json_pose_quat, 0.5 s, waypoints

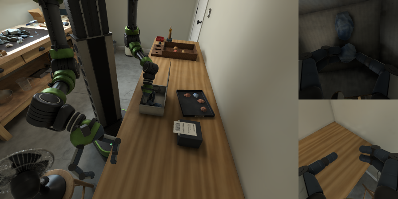R 707 -349 1063, 85 -7 -52, -5 -100 5, 48, tips 0 -33 130, 12 32 131, -12 32 131. L 395 102 831, 16 7 -99, 42 -91 0, 33, tips 0 25 129, 12 -24 131, -12 -25 131. Base. Camera 903 -375 1476, -55 51 -66, 65 76 5
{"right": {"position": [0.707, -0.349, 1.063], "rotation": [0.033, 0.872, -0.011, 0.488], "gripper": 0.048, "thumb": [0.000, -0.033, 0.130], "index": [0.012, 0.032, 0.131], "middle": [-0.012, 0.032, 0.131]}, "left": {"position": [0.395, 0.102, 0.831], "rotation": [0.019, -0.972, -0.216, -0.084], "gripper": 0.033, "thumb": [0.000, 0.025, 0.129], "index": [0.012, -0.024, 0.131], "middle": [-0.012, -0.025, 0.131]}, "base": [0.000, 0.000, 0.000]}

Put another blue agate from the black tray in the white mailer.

{"right": {"position": [0.707, -0.348, 1.063]}, "left": {"position": [0.394, 0.102, 0.832], "rotation": [0.017, -0.972, -0.216, -0.091], "gripper": 0.044, "thumb": [0.000, 0.032, 0.129], "index": [0.012, -0.031, 0.131], "middle": [-0.012, -0.031, 0.131]}}
